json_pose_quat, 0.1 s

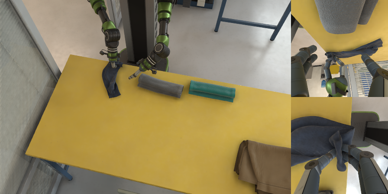R 357 -40 832, -12 -1 -99, -99 -8 12, 5, tips 0 -12 147, 12 10 147, -12 10 148. L 408 108 876, -3 -62 -78, 97 -21 13, 106, tips 0 62 145, 12 -61 147, -12 -61 147. Base. Camera 1323 444 2328, -45 -14 -88, -24 97 -3
{"right": {"position": [0.357, -0.040, 0.832], "rotation": [0.045, 0.734, -0.677, -0.039], "gripper": 0.005, "thumb": [0.000, -0.012, 0.147], "index": [0.012, 0.010, 0.147], "middle": [-0.012, 0.010, 0.148]}, "left": {"position": [0.408, 0.108, 0.876], "rotation": [0.250, 0.748, 0.576, -0.213], "gripper": 0.106, "thumb": [0.000, 0.062, 0.145], "index": [0.012, -0.061, 0.147], "middle": [-0.012, -0.061, 0.147]}, "base": [0.000, 0.000, 0.000]}

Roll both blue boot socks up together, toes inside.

{"right": {"position": [0.357, -0.041, 0.832], "rotation": [0.030, 0.732, -0.680, -0.027], "gripper": 0.000, "thumb": [0.000, -0.001, 0.142], "index": [0.012, 0.002, 0.144], "middle": [-0.012, 0.002, 0.144]}, "left": {"thumb": [0.000, 0.063, 0.145]}}
